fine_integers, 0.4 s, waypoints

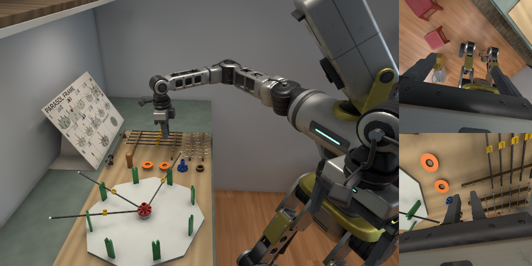R 355 -519 129, -8 5 -100, -51 -86 0, 20. L 282 199 322, 0 0 -100, 0 -100 0, 110. Base. Camera 650 372 701, -38 -77 -52, -90 43 3
35452,-51928,12864,-29999,8307,1332,2025,28204,19867,32174,31408,20,-12,11000,0,0,0

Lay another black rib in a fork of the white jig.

31993,-58034,7864,-30168,7244,2051,2025,28247,19937,32165,31415,19,-8,11000,-2,-3,-1
